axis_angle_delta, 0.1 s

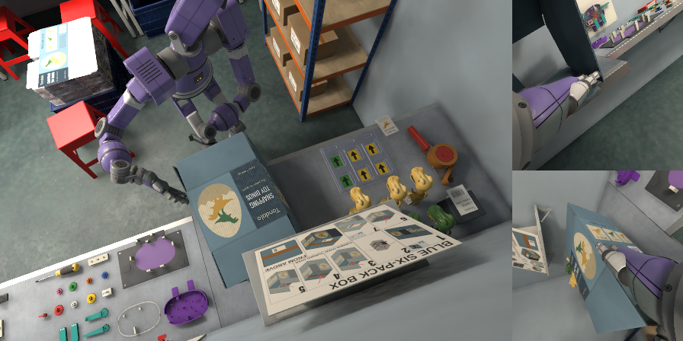R 430 -350 1114, 42 89 19, 68 -17 -71, 29, tips 56 104 75, 27 143 97, 5 153 102, -18 143 99. L 340 -236 770, 12 -19 -98, -81 55 -20, 31, tips 57 -103 74, 27 -144 97, 4 -154 102, -18 -145 98. Base. Camera 914 -305 2097, -30 17 -94, 66 75 -8

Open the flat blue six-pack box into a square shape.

right position: 0.3 0.5 -0.1; rotation: -0.09 -0.70 0.71 0.7; gripper: 2.9; thumb: 0.0 0.0 0.1; middle: 0.0 -0.1 0.1; ring: -0.1 0.1 -0.1
left position: -0.9 0.0 -1.5; rotation: 0.52 0.75 -0.40 5.3; gripper: 1.5; thumb: 0.0 0.0 0.1; index: -0.1 0.1 0.1; middle: 0.6 2.1 1.8; ring: 0.5 0.9 0.9
base: 0.0 0.0 0.0
